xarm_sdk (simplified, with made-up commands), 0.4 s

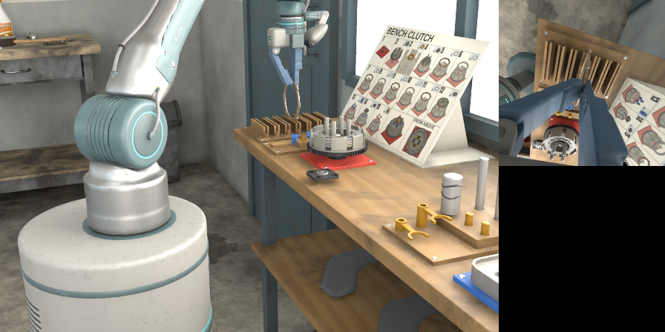R 600 316 121, 0 -1 -100, 98 -20 0, 2. Base. Camera -291 -1059 437, 46 83 -31, 87 -49 -3
arm.set_servo_cartesian([600.1, 315.9, 121.4, 180.0, 0.6, 78.6])
arm.set_gripper_position(16)
base.move(0.0, 0.0, 0.0)

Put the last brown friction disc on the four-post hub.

arm.set_servo_cartesian([593.0, 273.5, 147.6, 173.0, 0.8, 87.3])
arm.set_gripper_position(0)
